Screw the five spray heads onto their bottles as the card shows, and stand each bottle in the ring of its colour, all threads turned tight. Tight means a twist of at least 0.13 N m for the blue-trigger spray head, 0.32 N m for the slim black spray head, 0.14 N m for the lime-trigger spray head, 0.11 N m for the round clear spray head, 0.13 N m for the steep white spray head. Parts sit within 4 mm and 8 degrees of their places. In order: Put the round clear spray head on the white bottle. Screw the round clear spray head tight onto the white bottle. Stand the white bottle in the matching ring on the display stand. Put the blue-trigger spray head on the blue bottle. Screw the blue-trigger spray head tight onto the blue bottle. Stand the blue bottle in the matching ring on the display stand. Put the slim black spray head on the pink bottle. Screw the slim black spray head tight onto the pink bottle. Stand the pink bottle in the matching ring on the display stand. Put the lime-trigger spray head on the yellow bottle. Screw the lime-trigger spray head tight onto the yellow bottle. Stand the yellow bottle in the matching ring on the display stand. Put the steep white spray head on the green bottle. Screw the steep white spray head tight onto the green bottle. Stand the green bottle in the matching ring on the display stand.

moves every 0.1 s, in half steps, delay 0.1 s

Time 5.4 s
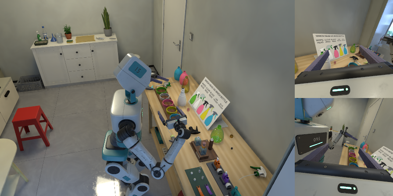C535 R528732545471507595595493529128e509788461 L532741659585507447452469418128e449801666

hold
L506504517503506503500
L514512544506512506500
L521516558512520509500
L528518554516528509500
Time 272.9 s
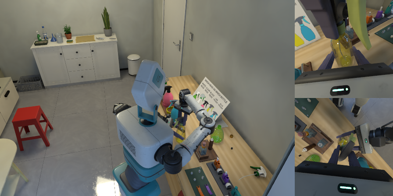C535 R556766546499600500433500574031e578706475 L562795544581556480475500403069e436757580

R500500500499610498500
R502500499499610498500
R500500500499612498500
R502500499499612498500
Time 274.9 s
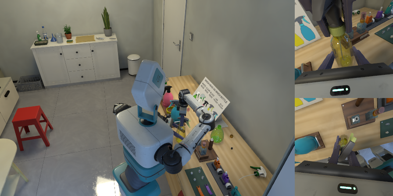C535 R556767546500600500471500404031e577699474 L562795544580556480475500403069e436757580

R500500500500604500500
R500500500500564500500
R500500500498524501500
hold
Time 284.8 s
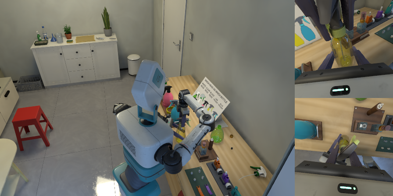C535 R556767546500600499527499404040e577700475 L562795544581556480476500403069e436757580

R500500500500446500500
R500500500500480500500
hold
hold
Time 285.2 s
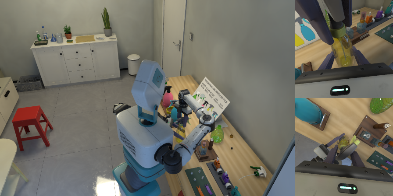C535 R556767546501600499557499418056e577701475 L562795544581556480476500403069e436757580

hold
R501496502
R501472502
R500446500
R500426500
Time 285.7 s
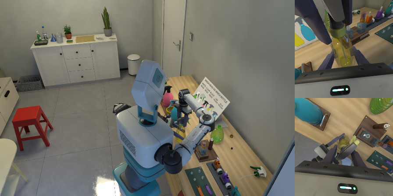C535 R556765546500600499557499418056e576700475 L562795544581556480475500403069e436757580

R500418500
R500430500
R500450500
R500474500
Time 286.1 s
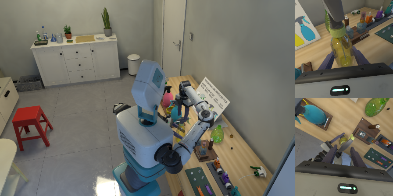C535 R556749546501600500557499418056e574692474 L562795544581556480475500403069e436757580

hold
hold
hold
hold
R517500477507494495500
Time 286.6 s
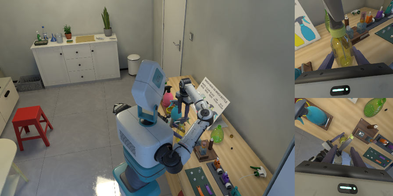C535 R556745546501600499557499418056e573690475 L562795544581556480475500403069e436757580

R532498452515488488500
R543494436522486484500
R543494431522484484500 L502496499
R542494429522482484500 L504468501
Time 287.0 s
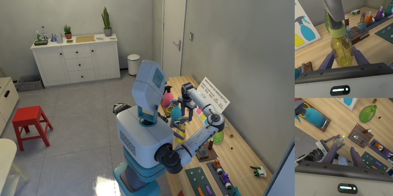C535 R563745536510599512564503423056e584689462 L562795544580556480475500403069e436757580

R544494429522482484500 L509432501500498500500
R544492427522482484500 L516406503e529478521
R541494430522482484500 L520394503500496500500e540476524
R532496442516486486500 L520390503
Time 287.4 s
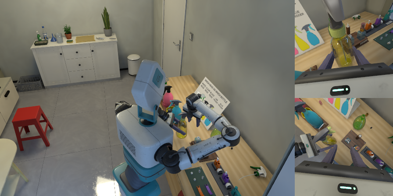C535 R572743520519593532574507433056e595689437 L564779545580556481477500403069e439754583

R524498455511490490500 L520390503499496498500
R513498476506494494500 L520390503499496498500
L521392505500496500500
L520392514500494500500
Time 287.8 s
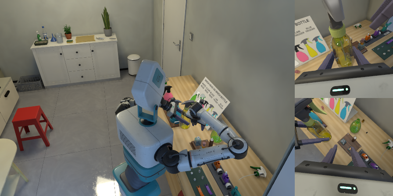C535 R577742512523588541579507439056e599692420 L569755545581556483480500402069e451749587

R501500502 L515394524499494498500
L509400542501492497500
L501412561502490499500
L491432582500490500500
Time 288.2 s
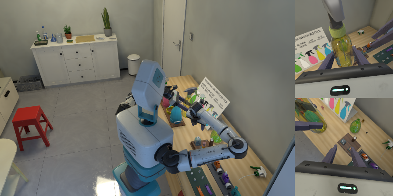C535 R577742512523589540579507439056e599692421 L571733553582556488485500401069e463741591

L484450597500488500500
L477470606499488498500
L473486608499488498500
L471498608500488500500
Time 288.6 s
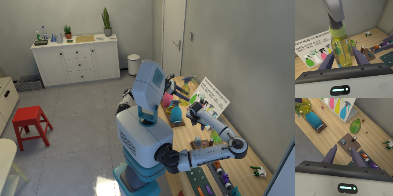C535 R577742512523589540579507439056e599692421 L567723574583555494493500400069e457734593

L472500610502488499500
L470500611502488499500
L469500609500488500500
L469502609500488500500
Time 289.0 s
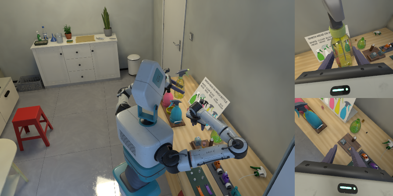C535 R577742512523589540579507439056e599692421 L561723598584555502502500400069e446732593

L469508607501486502500
L465518604502486499500
L461532599502488499500
L460554585500488500500
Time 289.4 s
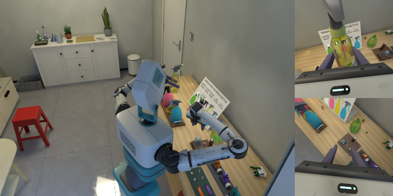C535 R577742512523589540579507439056e599692421 L553726621583555509511500401069e440731592

L459574568500488500500
L460590542500492500500
L463598520501494502500
L467604503501494502500
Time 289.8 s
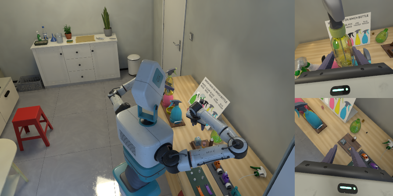C535 R577742512523589540579507439056e599692421 L544743634582555515518500402069e429731589

L468606494500496500500
L469606490500498500500
L470602487500498500500e471468489
L477584489500498500500e483478493
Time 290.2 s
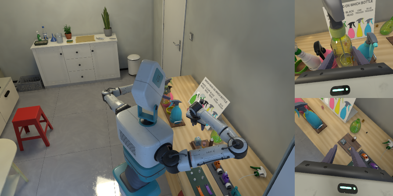C535 R577742512523589540579507439056e599692421 L538766633582555517520501402069e417726585

L483562493
L490534497
hold
L497500499
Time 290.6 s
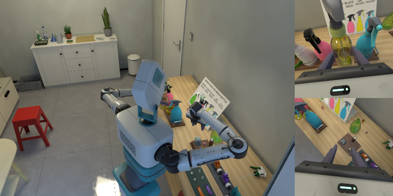C535 R577742512523589540579507439056e599692421 L535777631582554518521500402069e415724584

hold
L500500500500498500500
hold
hold
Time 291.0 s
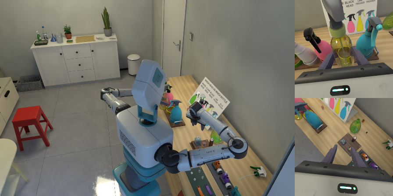C535 R577742512523589540579507439056e599692421 L534777631582555519522500402069e415723584

L523502504
L548506510
L562510514
L563510515
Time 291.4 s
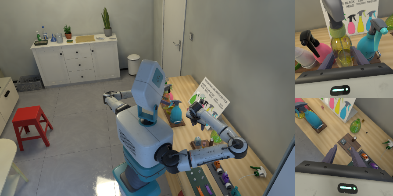C535 R577742512523589540579507439056e599692421 L541778633582555518522500402069e419733584

L560512512
L553518511
L532530507
L513538502
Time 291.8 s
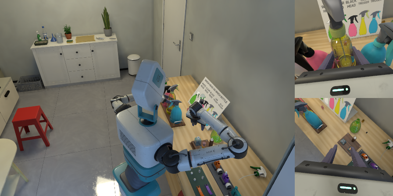C535 R577742512523589540579507439056e599692421 L554781635582555518522500402069e432745585

L503538501
L500534500
L498528501
L498520501
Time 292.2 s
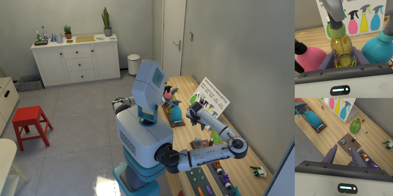C535 R577742512523589540579507439056e599692421 L554789635582555519522500402069e435749584

L500510500
hold
hold
L500500500500500500513
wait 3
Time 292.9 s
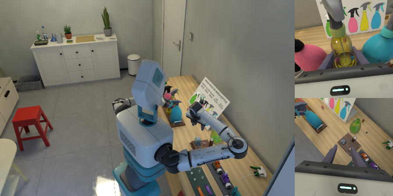C535 R577742512523589540579507439056e599692421 L554791635582555519522501402069e435750584

hold
hold
L497498499
L481482494
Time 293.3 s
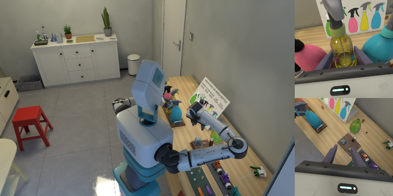C535 R577742512523589540579507439056e599692421 L554791636582555519522501402082e435750584

L462466490
L450454491
L445448490
L445444488
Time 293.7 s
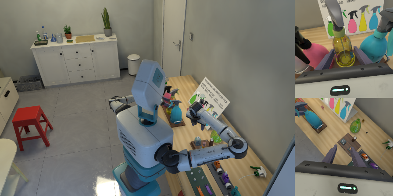C535 R577742512523589540579507439056e599692421 L547785634582555519522501403082e427743584

L447444487
L457452488
L471466489
L486482497
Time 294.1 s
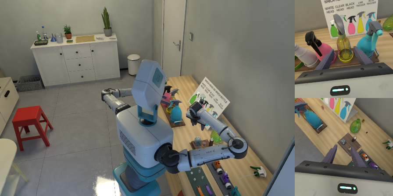C535 R577742512523589540579507439056e599692421 L536773631582555519522501403082e415723584

hold
L498500501
hold
hold
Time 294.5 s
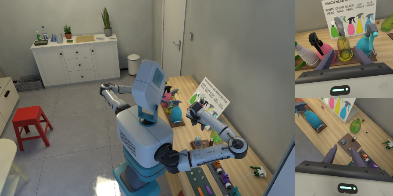C535 R577742512523589540579507439056e599692421 L534771631582555519522501402082e415713584

hold
R500500500
hold
R506500498500502500494 L500502500498502501540
R531504485499506503500 L498516494492510503540e499550498
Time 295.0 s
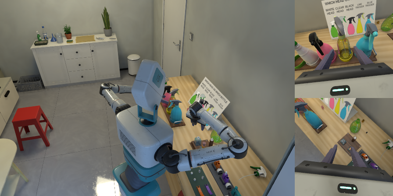C535 R577742512523589540579507439056e599692421 L534771631582555519522501402082e415713584

R558510473495510504500 L496530482485522501540e506576498
R580514462494514506500 L493534464480528499540e512576498
R591514457494516506500 L485532448478530499538
R594518453493518505500 L473528427479532501500
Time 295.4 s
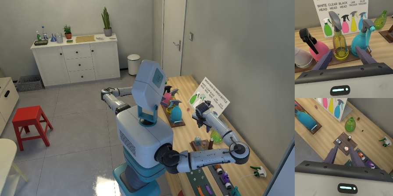C535 R588744507523590536574508434050e599695413 L533776627583556502508491401107e416726584

R594518453493518505500 L465520410480532499500
R594520455493518505500 L459518400480530499500
R592524456493518505500 L457516392480530499500
R591530457493518505500 L457512388481530500500
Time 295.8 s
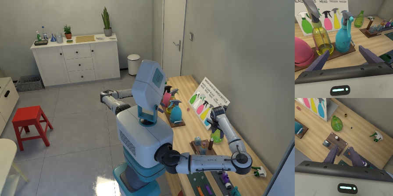C535 R609748497523593529565507424050e599700404 L526781608580554474485476404123e413728582

R591534457493516505500 L461510386483530500500
R587538458495516504500e498508490 L474506386485530499500
R585542459495516504500e500510494 L491500386487530498500
R585546459495516504500 L517490394491526499500
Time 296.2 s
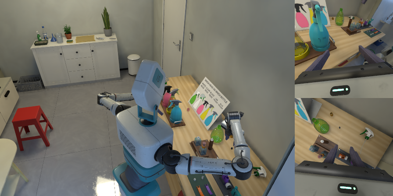C535 R628756488522595521554506416050e599703401 L518783584572548451465465413123e409731578

R581552460493516505500 L543482408497520499500e523500517
R576552464494514502500 L562476431504512499500e532536512
R569550468494512502500 L575474449510506498500e541558508
R569552467494514502500 L586472460512500498500
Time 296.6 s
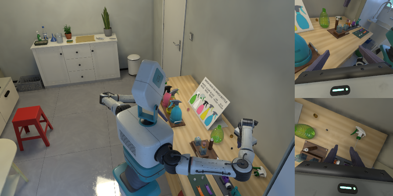C535 R646766479520597515544504410050e599707402 L526780564564546439452463421123e413733581

R574558465495514504500 L595468470514498497500
R578560463495514504500 L601466474516498496500
R576558464494514502500 L601464474516496498500
R564550471496512501500 L599466475516496498500
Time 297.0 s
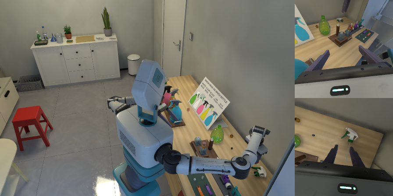C535 R662779471518598509535502406050e601712409 L546774556565552444450472418123e428745584

R549538478496510501500 L599466475516496496500
R531522487 L601466474516496496500
L600468477516496496500
L601474480516496496500
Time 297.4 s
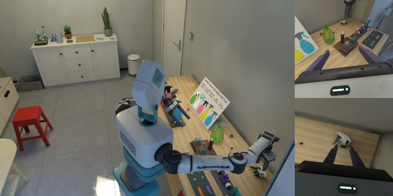C535 R673787466516599505528500404050e602716419 L568766550566557452452483414123e452751587

R500500500 L605486485516498496500
L606508498514498497500
L602528512511498496500
L590548525509500495500
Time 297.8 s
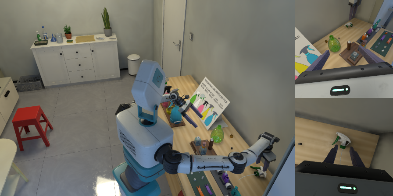C535 R673788466517598505528500404050e602716418 L591763547568561459453494412123e476750584

L576564534505502496500
L555566535503500497500
L537556531501500497500
L519536523
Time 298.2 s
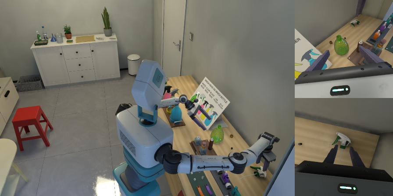C535 R673788466517598505528500404050e602716418 L608775553569561461451499413123e488751578

L506516511
hold
hold
hold
